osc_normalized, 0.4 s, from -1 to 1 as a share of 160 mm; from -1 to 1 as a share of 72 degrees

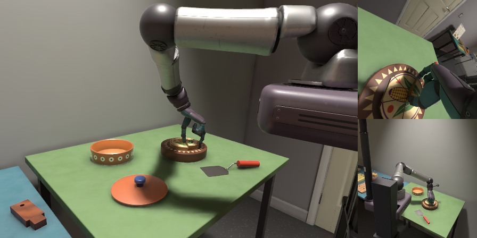R 452 -202 62, -3 15 -99, -76 -64 -7, 33, tips 15 14 124, 15 80 125, 6 45 63, -10 43 56, -22 42 51. Base. Camera 64 567 354, 50 -83 -24, -85 -53 7

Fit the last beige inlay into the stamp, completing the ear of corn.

[-0.009, 0.000, -0.011, -0.005, -0.026, -0.001, 0.63, 0.000, 0.000, 0.000, 0.000, 0.000, 0.000, 0.000, 0.000, 0.000, 0.000, 0.000, 0.000, 0.000, 0.000, 0.000, 0.000, 0.000, 0.000]
